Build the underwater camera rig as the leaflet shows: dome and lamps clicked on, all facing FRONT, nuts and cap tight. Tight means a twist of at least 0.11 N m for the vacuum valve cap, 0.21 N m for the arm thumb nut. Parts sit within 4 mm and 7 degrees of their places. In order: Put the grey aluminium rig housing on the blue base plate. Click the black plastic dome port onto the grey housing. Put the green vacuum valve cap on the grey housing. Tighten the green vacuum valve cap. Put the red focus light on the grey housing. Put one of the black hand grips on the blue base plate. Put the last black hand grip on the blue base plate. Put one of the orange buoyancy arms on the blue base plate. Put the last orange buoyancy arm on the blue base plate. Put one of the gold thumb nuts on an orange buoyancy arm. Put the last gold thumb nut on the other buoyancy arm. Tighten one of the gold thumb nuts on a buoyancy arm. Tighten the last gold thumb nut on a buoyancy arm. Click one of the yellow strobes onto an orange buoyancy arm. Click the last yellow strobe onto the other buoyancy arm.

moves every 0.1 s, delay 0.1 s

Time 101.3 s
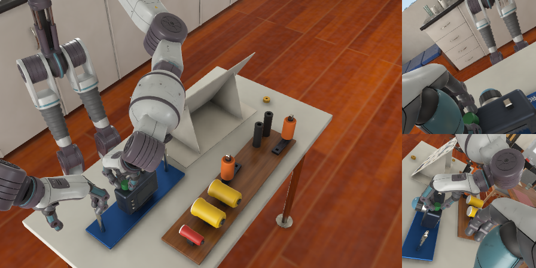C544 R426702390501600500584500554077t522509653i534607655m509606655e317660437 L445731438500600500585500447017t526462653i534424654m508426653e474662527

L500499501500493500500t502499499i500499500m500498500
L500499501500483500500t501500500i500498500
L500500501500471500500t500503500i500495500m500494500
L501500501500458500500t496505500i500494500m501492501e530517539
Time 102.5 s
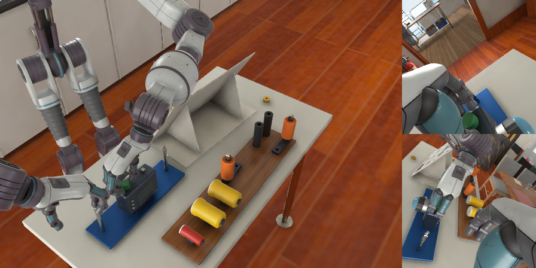C544 R426702390501600500584500554077t522509653i534607655m509606655e317660437 L446731438501600502561498579033t521469653i534416655m509416654e495676562

L499499500498459500500
L499500500498458500500
L499500500499455500500
L499500500500452499500
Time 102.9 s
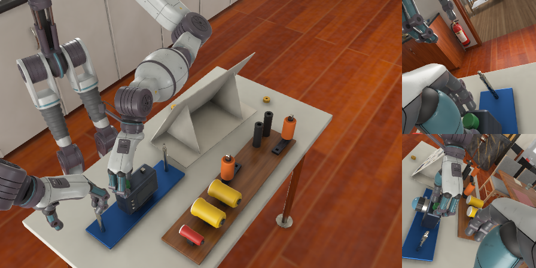C544 R426701390501600500584500554077t522509653i534607655m509606655e317660437 L446731438499600501508500600033t521469653i534416655m509416654e493683568

L499499499500449499500
L499499499499447498500e460525478
L499500499500454498500
L499499499500465498500
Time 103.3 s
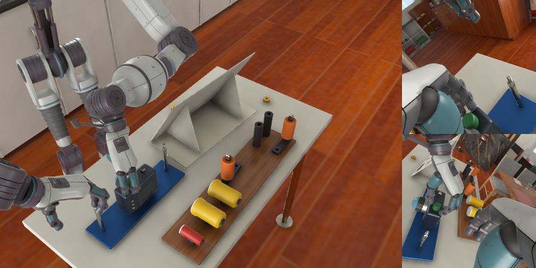C544 R426701390501600499584500554077t522509653i534607655m509606655e317660437 L445731438498600500442499581033t521469653i534416655m509416654e481695565

L500500500501479498500
hold
hold
hold
